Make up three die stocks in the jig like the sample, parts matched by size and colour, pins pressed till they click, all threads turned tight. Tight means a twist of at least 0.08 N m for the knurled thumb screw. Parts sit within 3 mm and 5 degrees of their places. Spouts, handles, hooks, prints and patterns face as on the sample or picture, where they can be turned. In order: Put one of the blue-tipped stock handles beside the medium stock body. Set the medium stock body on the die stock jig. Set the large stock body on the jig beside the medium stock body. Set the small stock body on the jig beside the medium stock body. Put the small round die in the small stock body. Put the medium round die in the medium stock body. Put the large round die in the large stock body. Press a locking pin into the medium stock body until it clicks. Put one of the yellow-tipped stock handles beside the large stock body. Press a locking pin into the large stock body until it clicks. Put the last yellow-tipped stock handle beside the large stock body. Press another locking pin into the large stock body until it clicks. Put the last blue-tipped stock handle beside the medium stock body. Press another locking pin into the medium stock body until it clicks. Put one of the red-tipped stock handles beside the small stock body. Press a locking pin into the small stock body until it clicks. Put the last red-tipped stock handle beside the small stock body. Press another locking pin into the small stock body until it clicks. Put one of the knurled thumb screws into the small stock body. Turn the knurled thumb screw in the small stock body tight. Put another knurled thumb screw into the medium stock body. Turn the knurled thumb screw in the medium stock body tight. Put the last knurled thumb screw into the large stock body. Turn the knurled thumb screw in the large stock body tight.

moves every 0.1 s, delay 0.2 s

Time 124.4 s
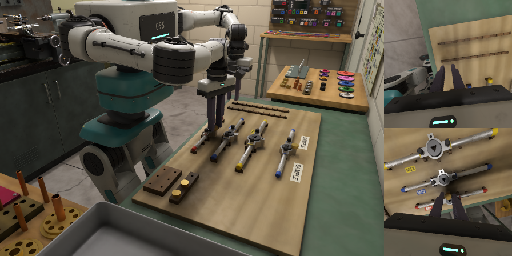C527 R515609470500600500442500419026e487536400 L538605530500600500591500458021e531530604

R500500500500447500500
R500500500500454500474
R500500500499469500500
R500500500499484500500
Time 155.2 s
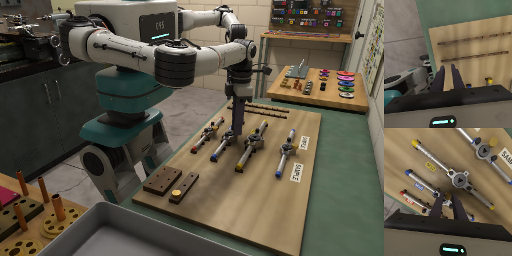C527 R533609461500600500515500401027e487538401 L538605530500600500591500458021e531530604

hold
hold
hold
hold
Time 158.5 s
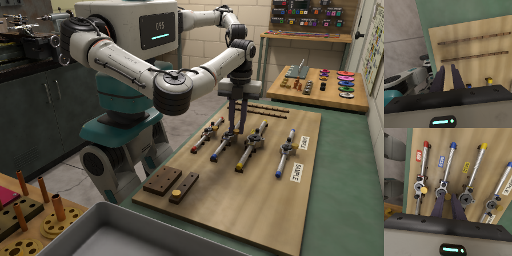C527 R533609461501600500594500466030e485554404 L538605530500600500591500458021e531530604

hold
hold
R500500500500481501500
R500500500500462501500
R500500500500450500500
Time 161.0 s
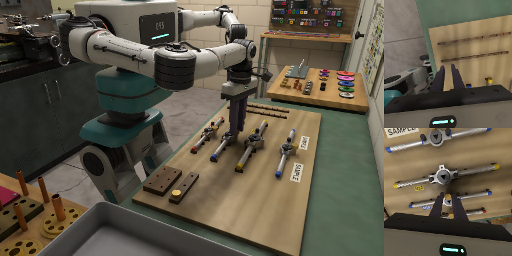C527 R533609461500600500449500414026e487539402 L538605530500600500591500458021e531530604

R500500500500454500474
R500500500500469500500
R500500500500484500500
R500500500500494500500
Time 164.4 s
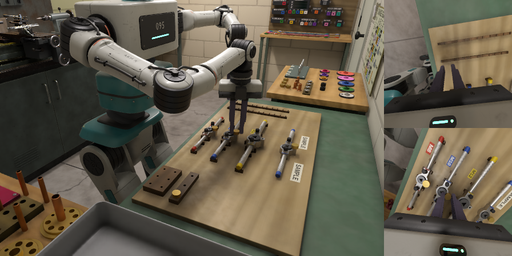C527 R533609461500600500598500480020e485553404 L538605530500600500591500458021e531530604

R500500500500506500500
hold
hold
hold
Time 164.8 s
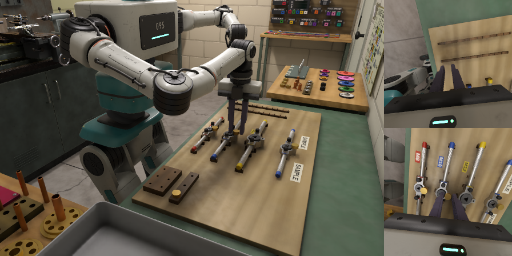C527 R533609461500600500594500466026e485554404 L538605530500600500591500458021e531530604

hold
R500500500500481500500
R500500500500462500500
R500500499500450500500
R500500499500444500500
R500500500500441500500
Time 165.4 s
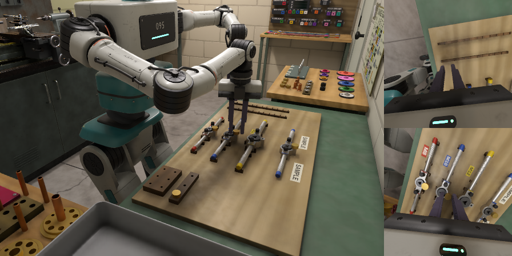C527 R533609461500600500600500502026e486552403 L538605530500600500591500458021e531530604

R500500501500440500500
R500500500500440500500
R500500500500440500500
R500500500500440500500
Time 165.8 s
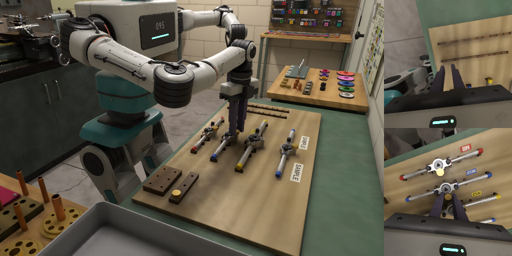C527 R533609461500600500561500579026e486548403 L538605530500600500591500458021e531530604

R500500500500441500500
R500500500500441500500
R500500500500440500500
R500500500500440500500
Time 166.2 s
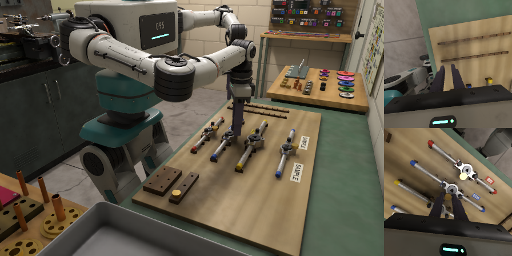C527 R533609461500600500477500597026e487545402 L538605530500600500591500458021e531530604

R500499500500440500500
R500500500500440501500
R500500500500441501500
R500500500500441500500
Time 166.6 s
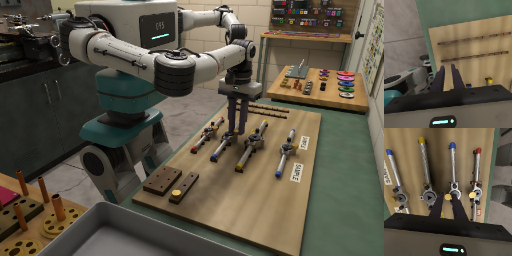C527 R533609461500600500405500531026e487542402 L538605530500600500591500458021e531530604

R500500500500440500500
R500500500500440500500
R500500500500440501500
R500500500500440501500
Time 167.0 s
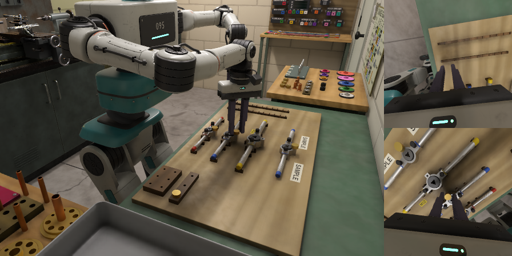C527 R533609461500600500411500455026e487540402 L538605530500600500591500458021e531530604

R500500500500442500500
R500500500500447500500
R500500500500454500474
R500500500500469500500
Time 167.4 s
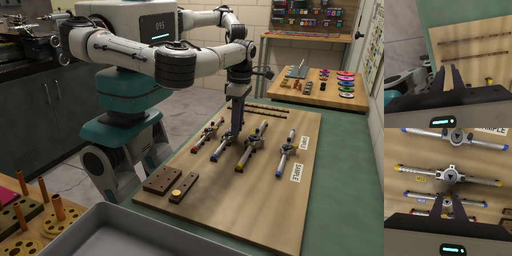C527 R533609461500600500478500403026e487538401 L538605530500600500591500458021e531530604

R500500500500484500500
hold
hold
R500500500500500500500
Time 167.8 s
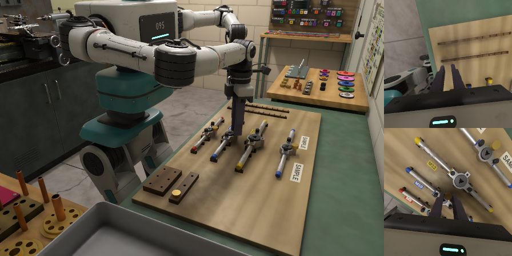C527 R533609461500600500517500401022e487538401 L538605530500600500591500458021e531530604

hold
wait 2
R500500500500519500500
R500500500500538500500
R500500500500550500500
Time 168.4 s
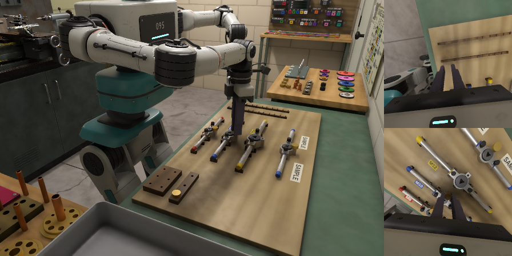C527 R533609461500600500514500401020e487538401 L538605530500600500591500458021e531530604

R500500500500556500500
R500500500500559500500
R500500500500560500500
R500500500500560500500
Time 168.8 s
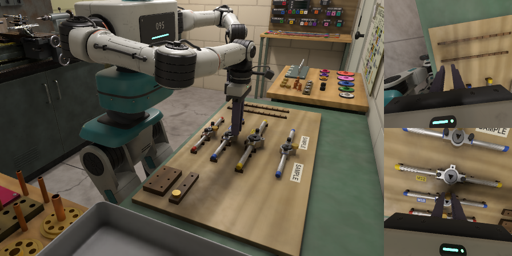C527 R533609461500600500441500419020e487539402 L538605530500600500591500458021e531530604

R500500500500560500500
R500500500500560500500e498508499
R500500500500560499500
R500500500500560499500
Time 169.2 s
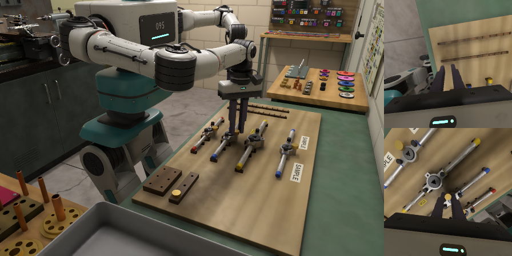C527 R533609461500600500400500497020e487541402 L538605530500600500591500458021e531530604

R500500500500559500500
R500500500500559500500
R500500500500560500500
R500500500500560500500
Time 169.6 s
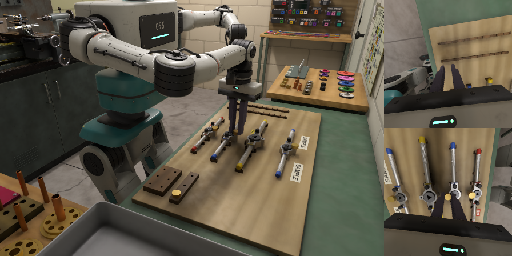C527 R533609461500600500435500576020e487544402 L538605530500600500591500458021e531530604

R500500500500560500500
R500500500499560500500
R500500500499560500500
R500500500500559500500
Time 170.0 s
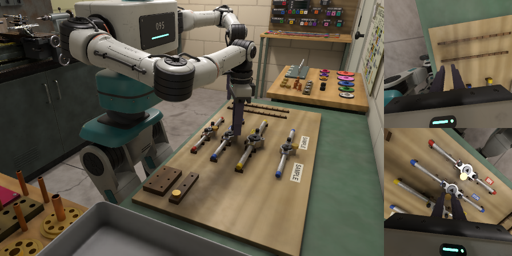C527 R533609461500600500530500595020e486546402 L538605530500600500591500458021e531530604

R500500500500559500500
R500500500499560500500e499511504
R500500500499559500500
R500500500500554500500
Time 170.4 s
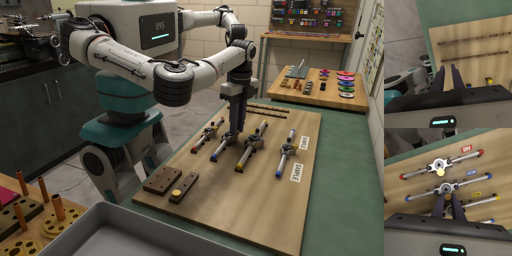C527 R533609461500600500593500536020e486550403 L538605530500600500591500458021e531530604

R500500500500545500510
R500500500500530500506
R500500500500516500500
R500500500500507500500
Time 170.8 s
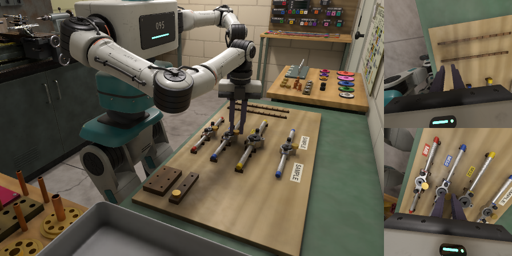C527 R533609461500600500596500471020e485553404 L538605530500600500591500458021e531530604

hold
hold
hold
hold
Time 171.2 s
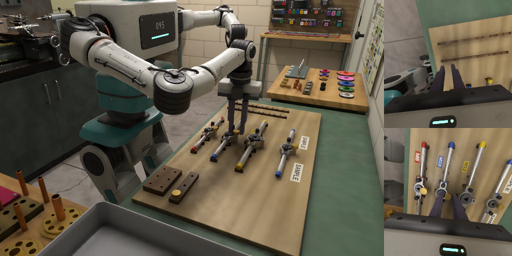C527 R533609461500600500594500465026e485554404 L538605530500600500591500458021e531530604

R500500500500481500500
R500500500500461501500
R500500500500449501500
R500500500500444500500
R500500499500441500500
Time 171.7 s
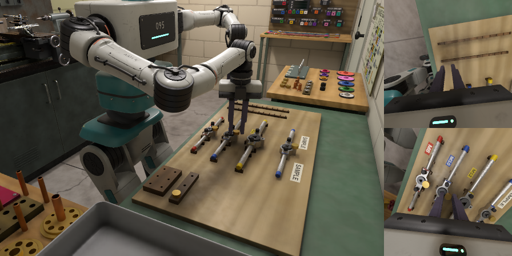C527 R533609461500600500599500513026e486551404 L538605530500600500591500458021e531530604

R500500500501440500500
R500500500501441500500
R500500500500441500500
R500500500500440500500
